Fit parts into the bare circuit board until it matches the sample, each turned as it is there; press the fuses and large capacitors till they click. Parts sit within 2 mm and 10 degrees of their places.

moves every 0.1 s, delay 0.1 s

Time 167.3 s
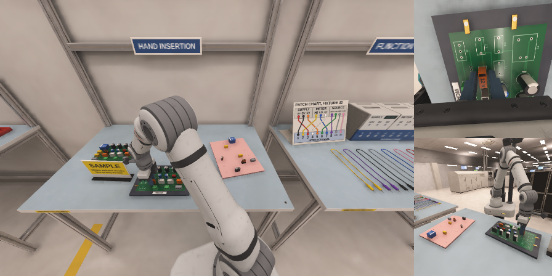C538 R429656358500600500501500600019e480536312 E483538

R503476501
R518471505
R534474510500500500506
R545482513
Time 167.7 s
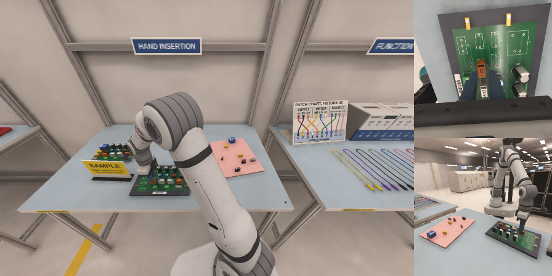C538 R434646360500600500501500600019e489531309 E483538

R550491514500499500500
R552497515500498500500
R553499516500497500500
R553500515500497499500
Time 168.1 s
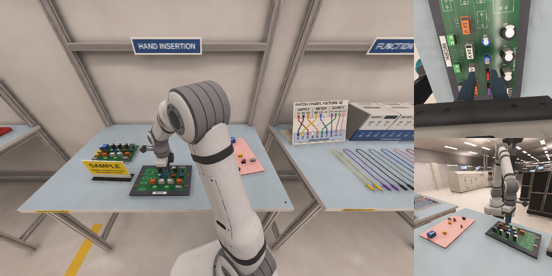C538 R456643366499600500499500600025e500526308 E483538

R553500515500497499500
R553500515500497499500
R553500516500497499500
R553500516500496499500
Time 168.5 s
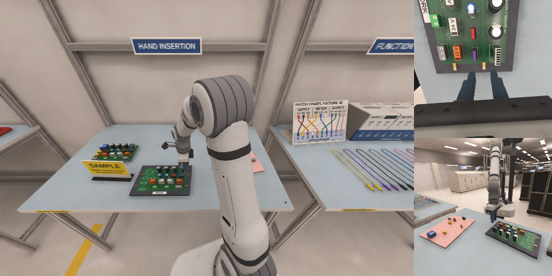C538 R476643372500600500495500600025e507525309 E483538

R553500515500496500500
R553500515500497500500
R553500516501497499500
R553500516501497499500
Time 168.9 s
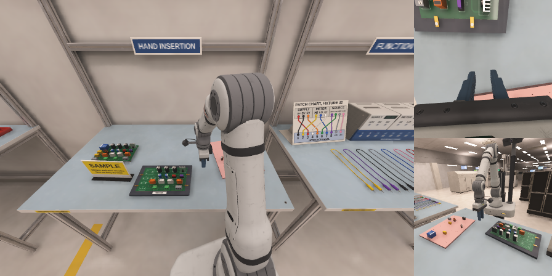C538 R499643378499600500489500599025e516524311 E483538

R553499516500497499500
R553500516500497499500
R553501516500496499500
R553500516500497499500
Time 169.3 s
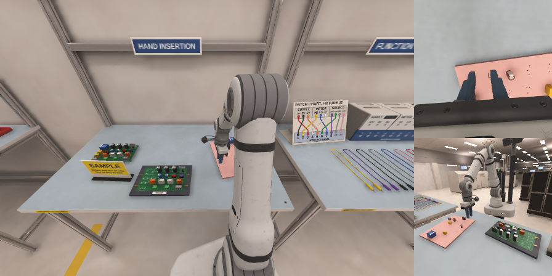C538 R521643385499600500485500599025e524525314 E483538

R553500515500498499500
R550501514500498499500
R547502514
R539505512
